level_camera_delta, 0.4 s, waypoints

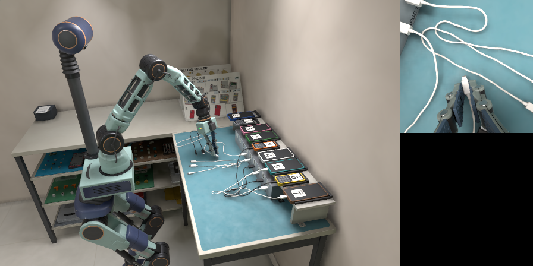R 47 831 1263, 24 94 -23, -70 0 -71, 12. Base. Camera 871, -2 49 87, 100 4 0

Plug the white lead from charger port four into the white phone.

R533440452500475500488
